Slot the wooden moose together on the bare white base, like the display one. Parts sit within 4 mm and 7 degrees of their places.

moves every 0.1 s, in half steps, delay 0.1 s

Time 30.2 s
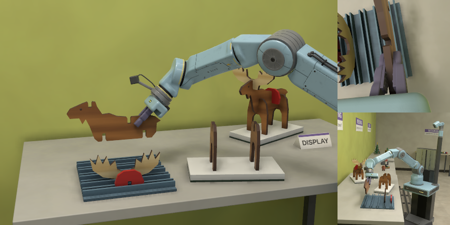C514 R476582571431571483477500597008e572522527

R581440486500506500500
R591456485500506500500
R600470484500508500500
R604478482500508500500
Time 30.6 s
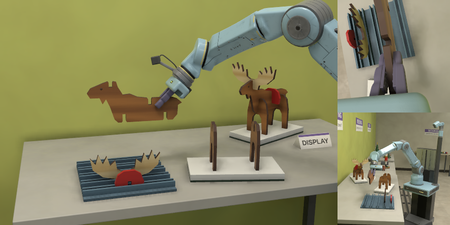C514 R494570568430571487481500598008e587504520

R602484482498508498500
R602484484498508498500
R606482484500508500500
R606482484500508500500
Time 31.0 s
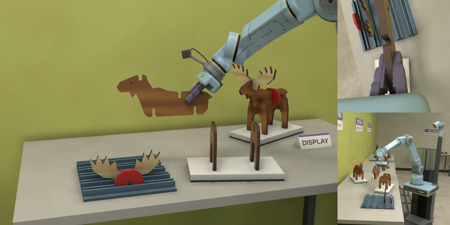C514 R514566564430571490487500599008e599495515

R602484482500508498500
R602488484500508498500
R598500484500508500500
R591514487498508500500
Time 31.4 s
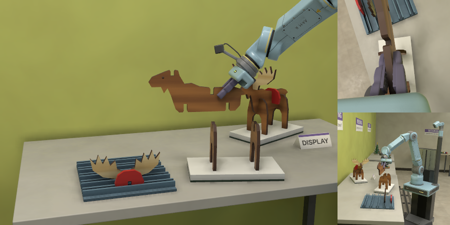C514 R536563560430571495493500600008e616486508

R573524490
R549524494500504500500
R524516496
hold
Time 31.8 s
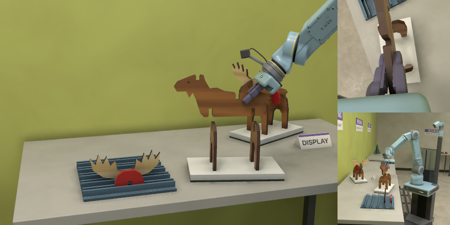C514 R552567558430571498497500600008e625483504

hold
hold
R502512498
R504524496
